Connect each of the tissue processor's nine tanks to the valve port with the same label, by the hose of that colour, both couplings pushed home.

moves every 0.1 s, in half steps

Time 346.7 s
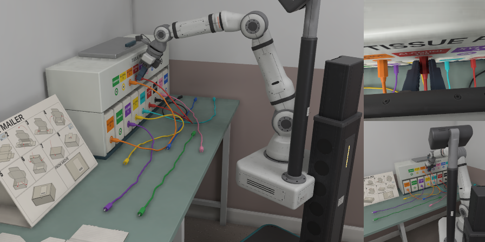C521 R452621700452587514527500596014e568556665

R499500503502500506500
R503500501
R504500501
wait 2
R500498500500500500500
hold
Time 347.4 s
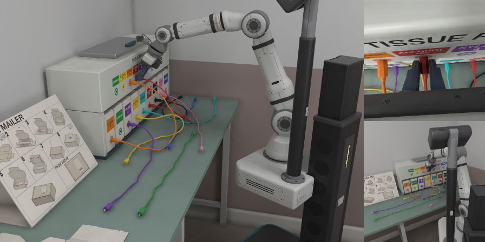C521 R453622700450585514527500596014e570555664

hold
hold
R502500499500500500510
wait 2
R500498500
R504496499
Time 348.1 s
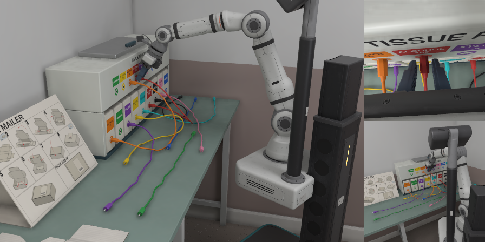C521 R453621700450585514527500596024e570555664

R512486498
R527474493500498500500
R544464487500490500500
R563462481500478500500
R585470476500464500500
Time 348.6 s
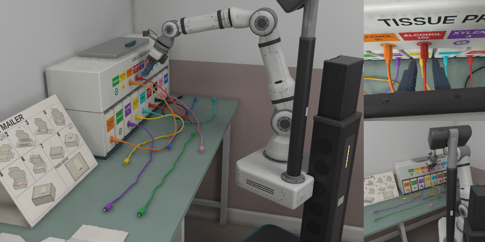C521 R461615698449585510520500598024e579552662

R600482471499452498500
R606496464499446498500
R604510457502446499500
R599528448502446499500
R587542439499444498500
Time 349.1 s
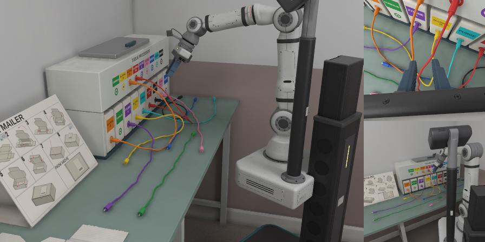C521 R485614690449585491480499598024e600549656

R572556432499444498500
R560564427499444498500
R554570423501444497500
R548572423501444497500
R545574421501444497500
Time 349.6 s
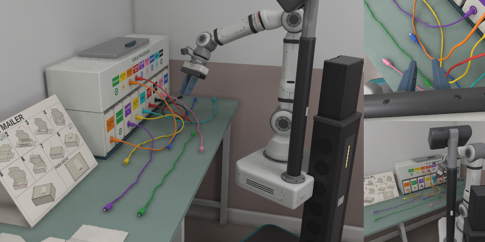C521 R503631669462586466433499574024e606549653

R546574423499446498500
R548574423500446500500
R547572425500446500500
R545574426500446500500
R540574432500448500500
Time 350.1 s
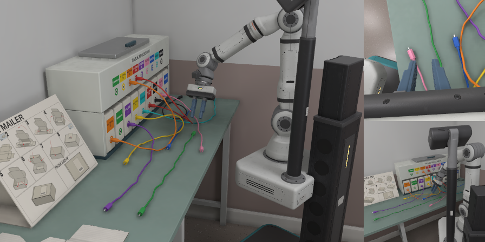C521 R515650650483586453406500534024e600549655

R533574440500452500500
R521568457500460500500
R505558477500474500500
R497542492500486500500
R497520499
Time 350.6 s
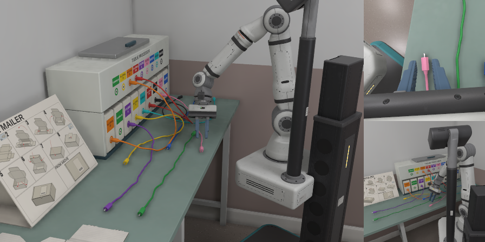C521 R520666640498586450400500504024e587550657

hold
hold
hold
hold
R498498501
hold
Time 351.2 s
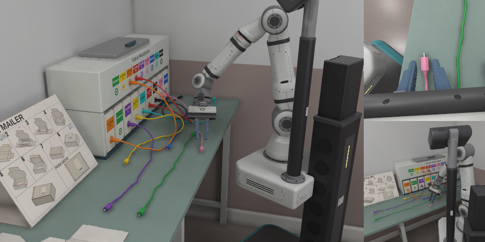C521 R519667640498586450400500504024e586550657

hold
hold
R501520497501500497500
R502540493501502497500
R500548494
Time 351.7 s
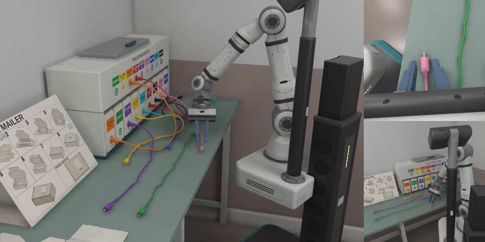C521 R519671639498587450400501504024e583551657

R501542497
R500532500
R500522500
R500510500
hold
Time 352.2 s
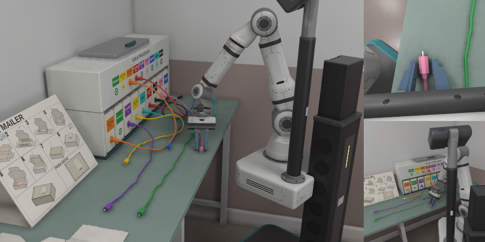C521 R520678639498587450400501505024e577553658

hold
R500502500500502500476
hold
hold
hold
hold
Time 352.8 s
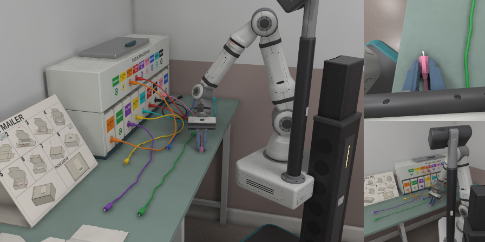C521 R520678639498587450400501506014e577553658

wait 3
R501488504
R502470512500506500500
R502446525500516500500
R501430535500526500500
R494416551500534500500
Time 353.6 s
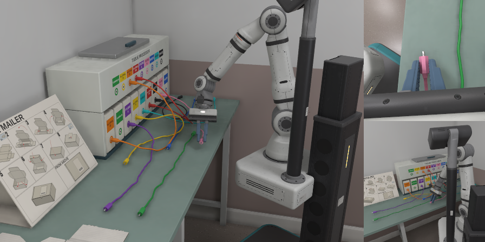C521 R520668644493587451401501516014e588550657

R485410562500542500500
R478412573500546500500
R475414576500546500500
R474418578500546500500
R470420580500546500500
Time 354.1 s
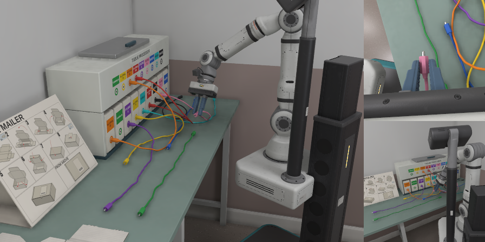C521 R515648660476586456413500549014e604549654

R468422580500546500500
R467424583500546500500
R463428586500546500500
R461434591500546500500
R458442596500548500500
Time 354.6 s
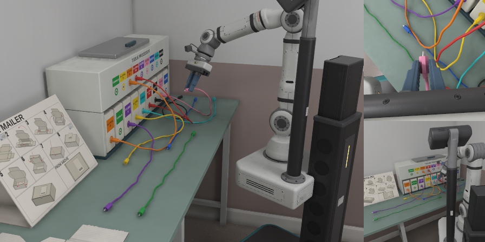C521 R506628681460586469440501580014e605549653

R456450601500548500500
R452462603500548500500
R449474606502548499500
R447484606503548501500
R442490604501548502500
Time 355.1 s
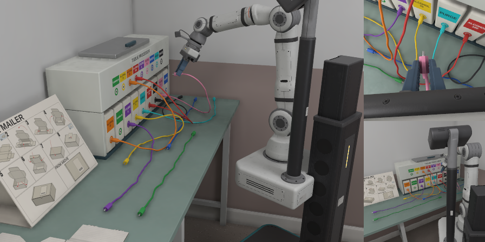C521 R493618711451587491482501598014e595549661

R431500597501548502500
R424506587500546500500
R420514565500540500500
R423518547501534502500
R437518527503524501500
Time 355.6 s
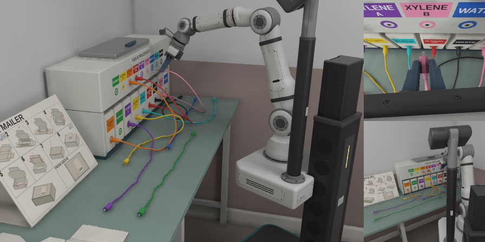C521 R476619730450587508517501598014e579554672

R456512513503514501500
R479506505
R492502501
hold
hold
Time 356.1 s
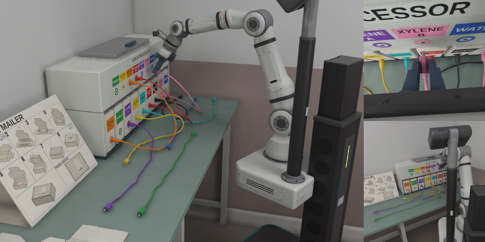C521 R468622732451586513526500597014e574556674

hold
hold
R502500499
hold
R502500499
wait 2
R492498503
R485498507
R484500508
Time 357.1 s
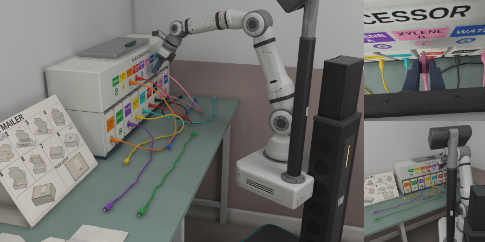C521 R467622733451586513526500597014e573556674

R485500505
R486498503
R485498505
R485500505
R481500506501500502500
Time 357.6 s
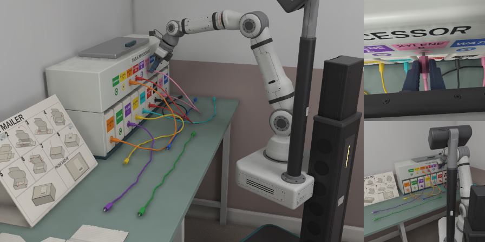C521 R464621734451586513526500597014e570558676

R477502508
R473502507502500506500
R467502509
R463504510
R463504510
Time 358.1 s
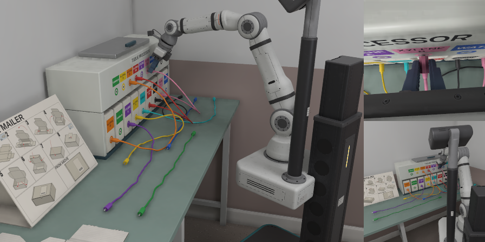C521 R463621734452587512525501597014e568559677

hold
hold
hold
R485502505
R496502501502500506500
R502502499
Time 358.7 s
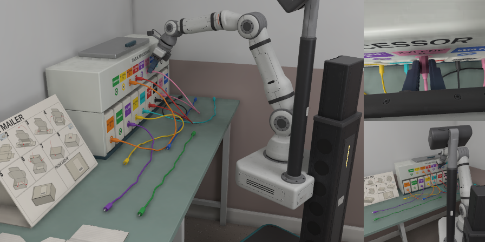C521 R462621734451587512525500597014e569558677

R504500501
R504500501500500500500
hold
hold
R502498499500500500500
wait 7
R500498500500500500510
hold
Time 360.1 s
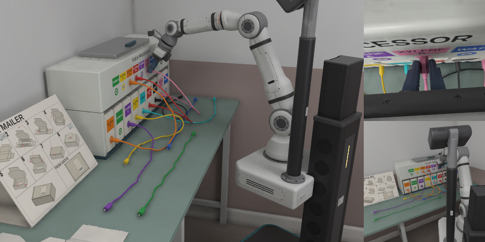C521 R462622734450586513526500597014e569558676

hold
R502500499
hold
R508494497
R516484497
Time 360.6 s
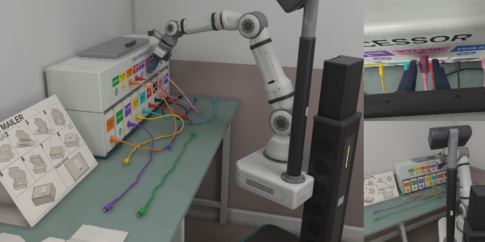C521 R463621734450586513526500597024e570558676

R535476503500504500500
R553474514499510498500
R571488535499520498500
R580514556500530500500
R585536571500538500500
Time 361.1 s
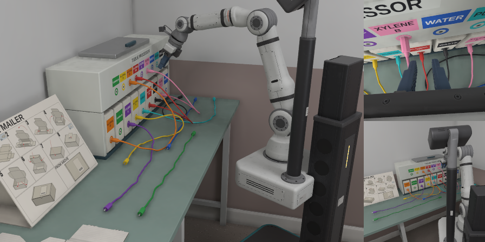C521 R477618740453586519538500593024e579554673

R584546575500540500500
R582548576499540498500
R580550576499540498500
R580550576499538498500
R580550576502538499500
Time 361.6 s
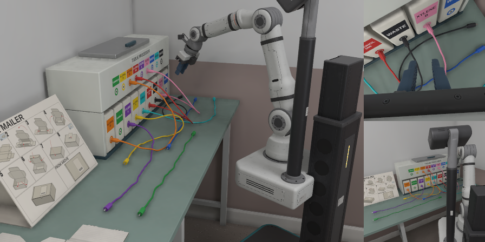C521 R498631760462586533567501574024e583554676

R580548576502540499500
R580548574499540498500
R580550574499540498500
R582550576500538500500
R582548576502538499500
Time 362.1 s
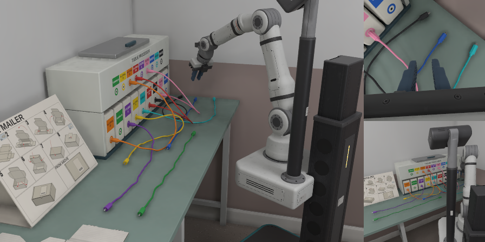C521 R519643779476587544588501547024e584556683

R582548576499538498500
R580550574499540498500
R578550575500540500500
R572554569502536499500
R558558561502532499500
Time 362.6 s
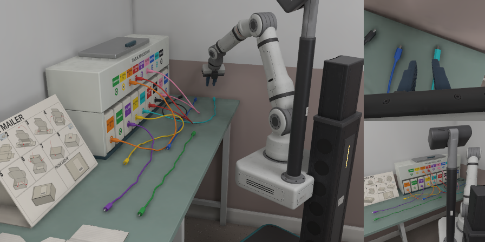C521 R539657798492587549599501515024e582561696

R536556545502526499500
R515548525499518498500
R501532510
R499514503500502500500
hold
